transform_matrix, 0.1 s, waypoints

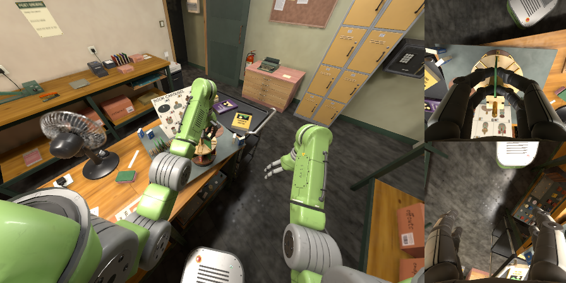R 467 -249 215, 0 0 -100, 0 100 0, 126, tips 18 -74 147, 18 74 147, -18 74 147, -18 -74 147. L 594 122 279, 4 -2 -100, -75 66 -4, 0, tips 19 8 146, 18 -7 146, -18 -7 146, -18 8 146. Base. Head 10 48. Camera 108 11 793, 66 12 -74, 17 -98 0
right matrix: -1.000 0.000 0.000 0.467 0.000 1.000 0.002 -0.249 0.000 0.002 -1.000 0.215; gripper: 0.126; thumb: 0.018 -0.074 0.147; index: 0.018 0.074 0.147; middle: -0.018 0.074 0.147; ring: -0.018 -0.074 0.147
left matrix: -0.663 -0.747 0.041 0.594 -0.748 0.663 -0.018 0.122 -0.014 -0.042 -0.999 0.279; gripper: 0.000; thumb: 0.019 0.008 0.146; index: 0.018 -0.007 0.146; middle: -0.018 -0.007 0.146; ring: -0.018 0.008 0.146
base: 0.000 0.000 0.000
head: 0.174 0.839

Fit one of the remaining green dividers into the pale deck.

right matrix: -1.000 0.000 0.000 0.468 0.000 1.000 0.000 -0.248 0.000 0.000 -1.000 0.215
left matrix: -0.663 -0.748 0.034 0.595 -0.749 0.662 -0.020 0.124 -0.008 -0.039 -0.999 0.279; gripper: 0.001; thumb: 0.019 -0.002 0.141; index: 0.018 0.009 0.138; middle: -0.018 0.008 0.138; ring: -0.018 -0.008 0.138
head: 0.167 0.836
